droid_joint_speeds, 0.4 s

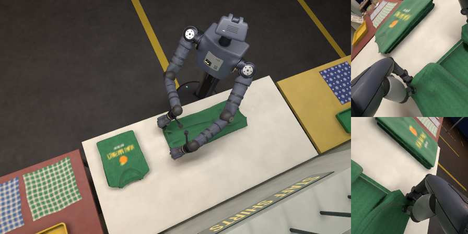R joints 45 0 -48 75 -1 -95 70, 619 -28 40, -3 1 -100, 88 -47 -3, 1, tips 15 30 124, 21 46 124, 3 47 125, -13 47 122, -28 49 109. L joints 58 15 -40 45 57 -61 -29, 720 154 38, -3 2 -100, -76 65 4, 0, tips 14 -35 124, 21 -49 125, 8 -49 125, -13 -47 122, -27 -49 109. Torso joints 692. Base. Camera 1067 207 1584, -34 -13 -93, -59 80 11

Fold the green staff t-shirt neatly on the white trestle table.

[0.07, 0.00, 0.05, 0.11, 0.03, -0.16, -0.06, 1.00, 0.000, 0.000, 0.000, 0.000, 0.000, 0.000, 0.000, 0.000, 0.000, 0.000, 0.000, 0.000, 0.000, 0.000, 0.000, 0.06, 0.04, 0.01, 0.14, -0.02, -0.14, 0.11, 1.00, 0.000, 0.000, 0.000, 0.000, 0.000, 0.000, 0.000, 0.000, 0.000, 0.000, 0.000, 0.000, 0.000, 0.000, 0.000, 0.000, 0.000, 0.000, 0.000]
